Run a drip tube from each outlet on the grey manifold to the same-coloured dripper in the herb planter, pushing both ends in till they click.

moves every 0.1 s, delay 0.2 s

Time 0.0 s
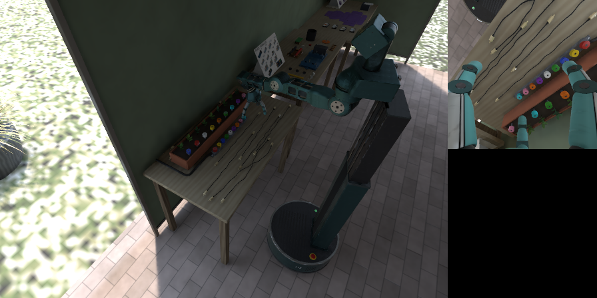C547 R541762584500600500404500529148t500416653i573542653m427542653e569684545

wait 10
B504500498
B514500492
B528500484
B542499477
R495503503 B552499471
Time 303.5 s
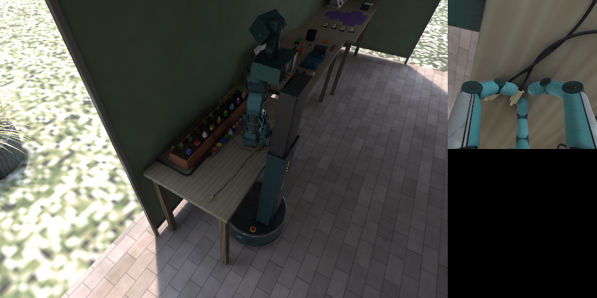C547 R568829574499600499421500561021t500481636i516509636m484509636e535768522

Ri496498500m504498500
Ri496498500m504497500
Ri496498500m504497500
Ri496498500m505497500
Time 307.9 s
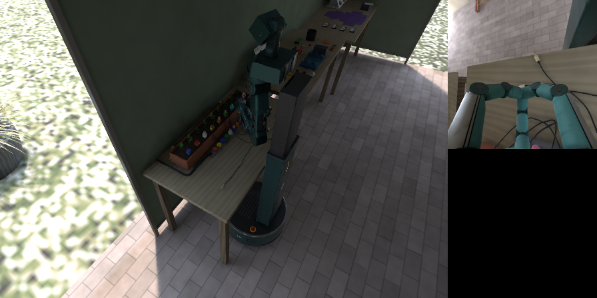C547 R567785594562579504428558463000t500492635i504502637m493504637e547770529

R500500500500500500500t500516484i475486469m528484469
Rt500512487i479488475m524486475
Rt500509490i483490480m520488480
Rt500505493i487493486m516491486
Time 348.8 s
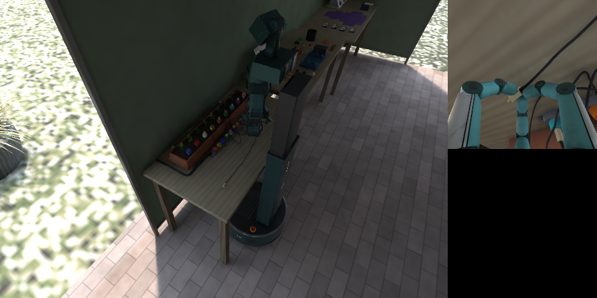C547 R564819617502599511401500515011t500482637i509505634m489506635e541771548

Rt500516490i491493491m511493491
Rt500516489i490493490m511492490
Rt500517489i490493490m511492490
Rt500517488i490492489m512491489
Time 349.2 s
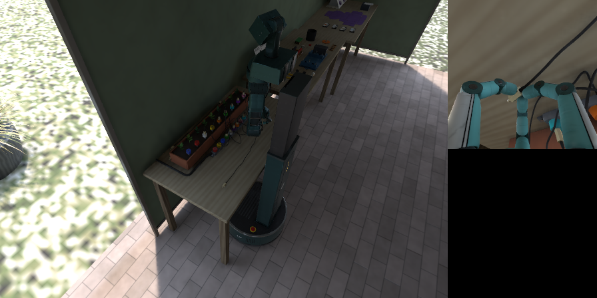C547 R564819617502599511401500515010t500481637i508505634m490506635e541771548

Rt500518488i489492489m512491489
Rt500518487i489492488m512491488
Rt500519487i489491488m513490488
Rt500519486i488491487m513490487
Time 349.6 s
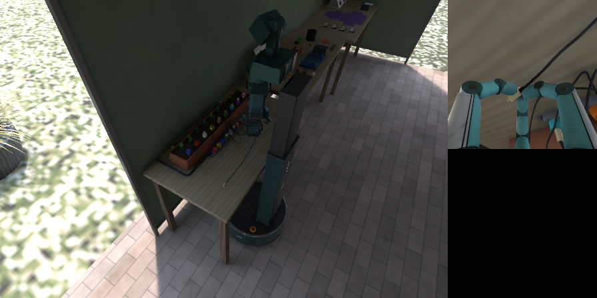C547 R564819617502599511401500515009t500481637i508504634m490506635e541771548

R499491498501501501500t500520486i488490487m513489487
R498477494503503504500i488490487m514489486
R489465489507502510500t500521485i487489486m514489485
R475459485511500516500i487489485m515488485
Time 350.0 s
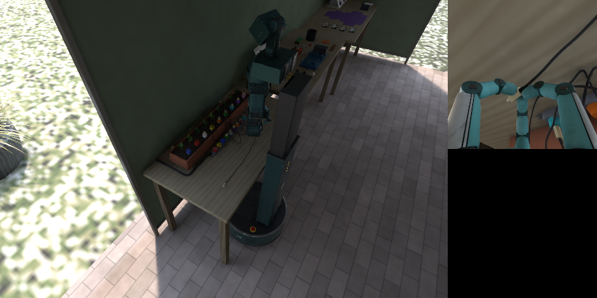C547 R564817616501599512401499516009t500481637i508504634m490505635e541771548

R461461485512494520500t500522486i483490483m519489481
R451468488511488521500t500522485i482490482m520489480
R446475491510483520500
R443478492510480519500t500524484i481489480m521488479
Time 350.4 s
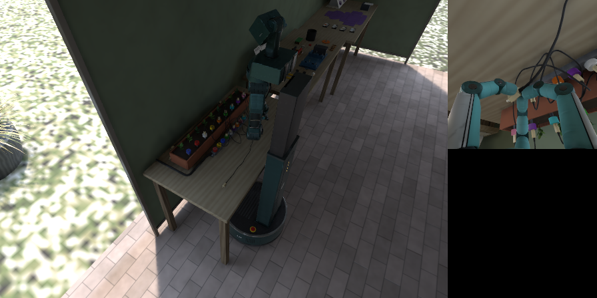C547 R551800611477594526404474510008t500481637i507504634m491505635e541771540

R442480492509479519500t500525483i481489479m521488478
R441482490508478519500t500525482i481489478m521488476
R441483488507478519500t500526481i480489477m522487475
R442483485506478518500
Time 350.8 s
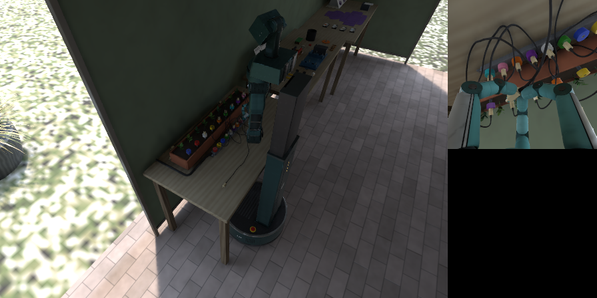C547 R527791608447580527416451480007t500481637i506504634m492505635e540770533

R443482483505479519500t500527480i479488476m523487474
R444481479504479520500
R446480476503480520500
R448479473502481521500
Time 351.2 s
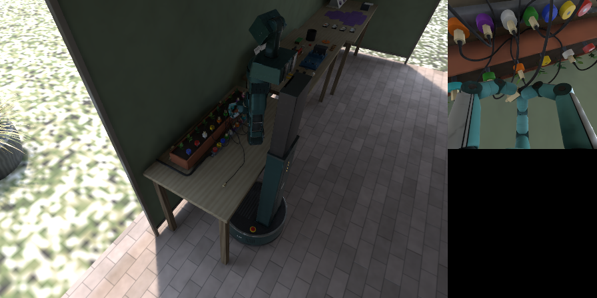C547 R502783601422561513441435452007t500481637i506504635m492505636e542770529

R451478470500482522500
R453476467499482522500
R456474465497483522500
R459473463495484523500
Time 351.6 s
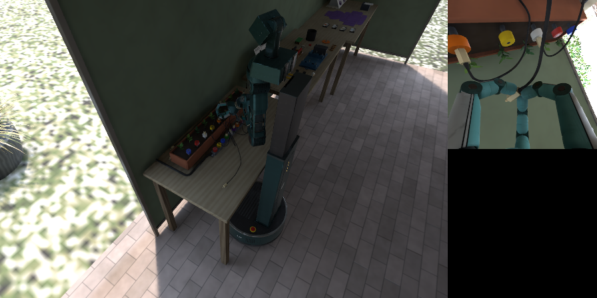C547 R480773589407536491477424439007t500481637i506503635m492505636e545770527

R463471461492485524500
R467470460489485524500
R471468461487487523500
R475468463484488522500
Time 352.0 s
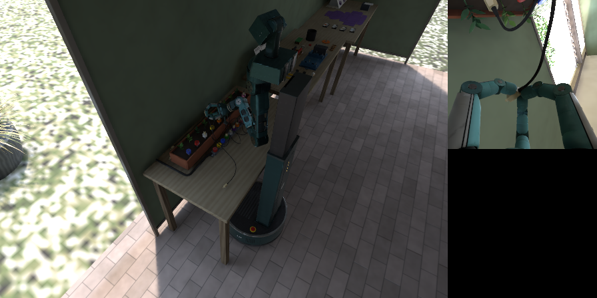C547 R464760572406503467517419444007t500481637i506503635m492505636e548769527

R479470466481489521500
R482472470478490519500
R485475474476492516500
R486478477474493513500
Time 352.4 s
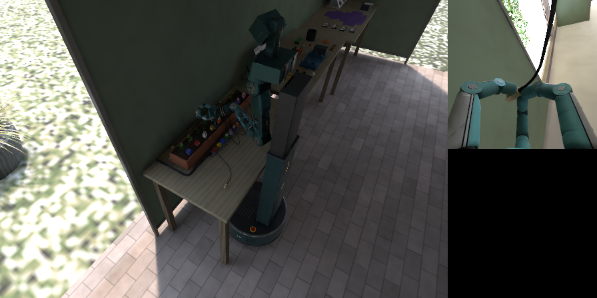C547 R454746557417466456550419469007t500481637i506503635m492505636e552769528

R487484481473494510500
R487490486472495507500
R486497489471496504500
R485502491471496501500
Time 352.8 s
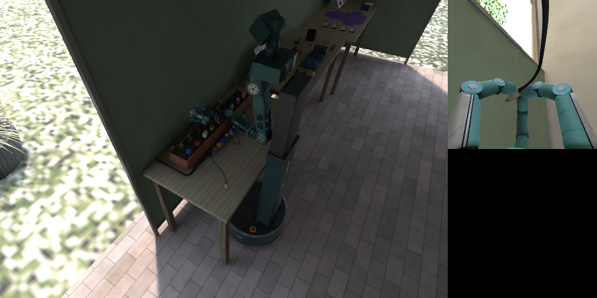C547 R449736548430437467566425504007t500481637i506503635m492504636e555769532

R485509491471497497500
R485516491472498494500
R485524490472499492500
R485529489473499490500
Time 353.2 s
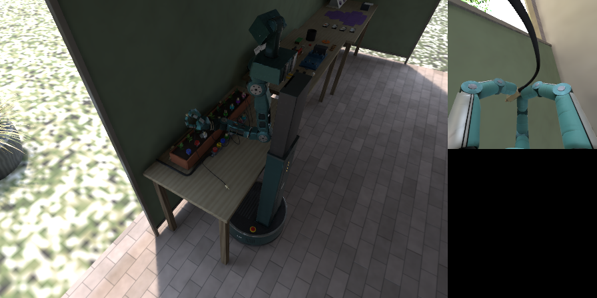C547 R442738545431428493565434538007t500481638i506503635m492504636e557769537

R486535486474500487500
R489541484475500485500
R493547482476501483500
R497550481477502482500
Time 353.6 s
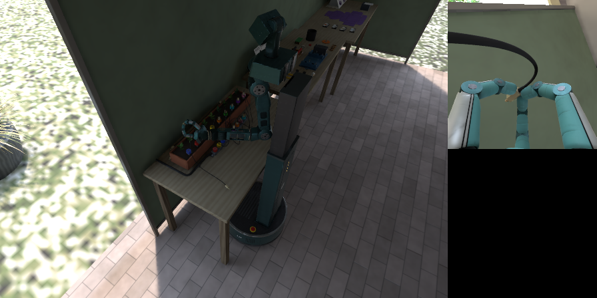C547 R436751540421442519556445562007t500481638i506503635m492504636e557769542

R503552479478504481500
R509552479478505481500
R513545485478507484500
R513534492478509488500
